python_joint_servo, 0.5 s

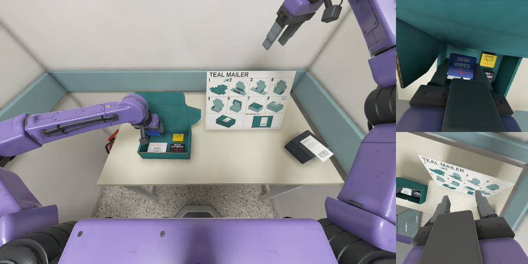R joints 119 33 93 54 -34 -127 43, 627 -262 418, 28 14 -95, 45 -89 0, 62. L joints 107 59 71 123 -77 -87 90, 485 204 111, 31 0 -95, -1 -100 -1, 59. Torso joints 703. Base. Head 0 55. Camera 122 0 608, 57 0 -82, 0 -100 0
right.servo_j([2.084, 0.583, 1.620, 0.945, -0.596, -2.218, 0.748])
right.gripper.move(0.062)
left.servo_j([1.861, 1.036, 1.231, 2.143, -1.340, -1.518, 1.569])
left.gripper.move(0.059)
torso.move(0.703)
base.move(0.000, 0.000, 0.000)
head.move(-0.001, 0.961)

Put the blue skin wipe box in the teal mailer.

right.servo_j([2.084, 0.584, 1.620, 0.946, -0.595, -2.218, 0.748])
left.servo_j([1.698, 0.993, 1.182, 2.072, -1.563, -1.357, 1.549])
left.gripper.move(0.057)
